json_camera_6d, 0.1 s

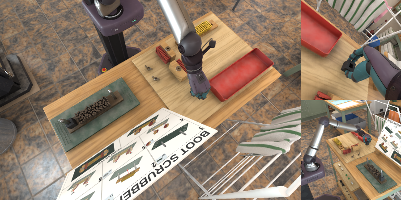R 209 -43 657, -1 32 95, 58 78 -25, 27, tips 15 26 124, 23 68 125, 6 68 125, -10 42 56, -22 41 51. Base. Camera 660, 1 -32 -95
{"arm": {"position": [0.209, -0.043, 0.657], "rotation": [0.818, -0.544, 0.190, 0.576, 0.778, -0.252], "gripper": 0.027, "thumb": [0.015, 0.026, 0.124], "index": [0.023, 0.068, 0.125], "middle": [0.006, 0.068, 0.125], "ring": [-0.010, 0.042, 0.056], "little": [-0.022, 0.041, 0.051]}, "base": [0.000, 0.000, 0.000]}

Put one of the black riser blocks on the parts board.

{"arm": {"position": [0.212, -0.038, 0.671], "rotation": [0.818, -0.544, 0.189, 0.576, 0.776, -0.257], "gripper": 0.012, "thumb": [0.017, 0.044, 0.119], "index": [0.022, 0.058, 0.123], "middle": [0.006, 0.059, 0.122], "ring": [-0.010, 0.042, 0.056], "little": [-0.021, 0.041, 0.051]}, "base": [0.000, 0.000, 0.000]}
